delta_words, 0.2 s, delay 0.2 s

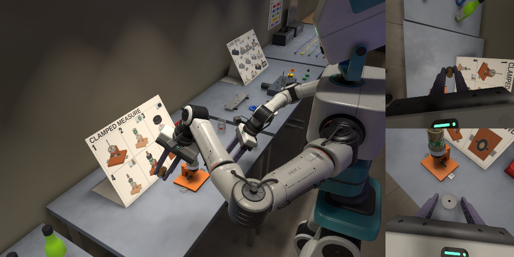R 118 826 1055, -54 84 -3, -6 0 100, 72. L -123 658 782, -45 88 12, -83 -47 31, 24. Base. Camera 871, -2 53 85, 100 3 0

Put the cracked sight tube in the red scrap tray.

R left 40 up 70 near 34 ccw 4 tipleft 1 L right 0 close 24 B500500500
